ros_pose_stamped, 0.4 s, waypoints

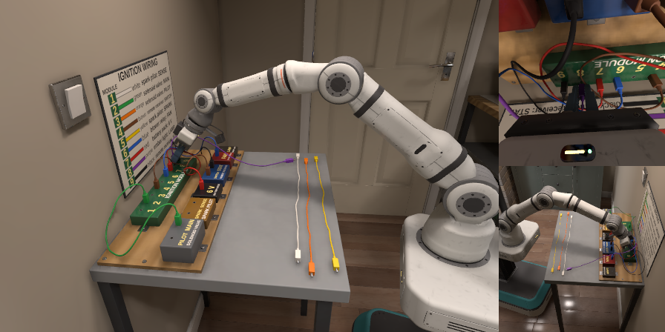R 864 36 920, 55 15 -82, -26 97 0, 11. Base. Camera 279 785 1350, 36 -81 -46, -92 -39 -4
pose: {position: {x: 0.8638, y: 0.0358, z: 0.9198}, orientation: {x: -0.123, y: 0.947, z: 0.038, w: 0.295}}
gripper: {position: 0.0105}
base: {forward: 0.0000, left: 0.0000, turn_left: 0.000}

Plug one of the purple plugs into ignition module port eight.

pose: {position: {x: 0.8638, y: 0.0355, z: 0.9025}, orientation: {x: -0.126, y: 0.950, z: 0.037, w: 0.282}}
gripper: {position: 0.0000}
base: {forward: 0.0001, left: 0.0000, turn_left: 0.000}
